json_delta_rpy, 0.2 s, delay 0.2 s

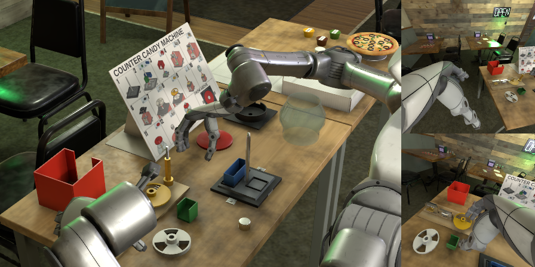R 606 -69 195, 0 36 -93, 100 -2 0, 61, tips 12 12 134, 25 89 135, 7 90 135, -11 90 131. L 443 450 392, 8 -54 -84, -99 -14 0, 104, tips 9 10 133, 25 -112 135, 6 -113 135, -11 -113 131. Base. Camera -109 1046 1092, 45 -71 -54, -85 -53 0

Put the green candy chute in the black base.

{"right": {"position": {"x": 1.2, "y": 10.0, "z": -31.1}, "rotation": {"roll": 0.7, "pitch": -0.2, "yaw": 0.0}}}
